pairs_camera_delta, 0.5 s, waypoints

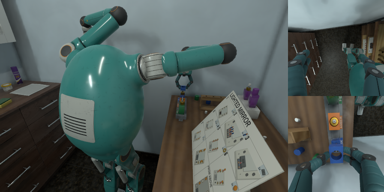R 275 -65 1072, 3 88 47, -97 -9 24, 29, tips 0 -22 145, 12 24 146, -12 24 146. L -368 -268 1098, 3 89 45, 91 16 -38, 126, tips 0 75 145, 12 -74 147, -12 -74 147. Base. Camera 559, -3 -90 -45

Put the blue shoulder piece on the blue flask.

R: position x=+0 y=+10 z=+7 rotation rx=+0.1 ry=+0.4 rz=+0.1 grip=-14 thumb thumb_x=+0 thumb_y=+13 thumb_z=-4 index index_x=+0 index_y=-10 index_z=-3 middle middle_x=+0 middle_y=-10 middle_z=-3 | L: position x=+0 y=+0 z=+0 rotation rx=-0.1 ry=-0.1 rz=+0.3 | base forward=+0 left=+0 turn_left=+0.0
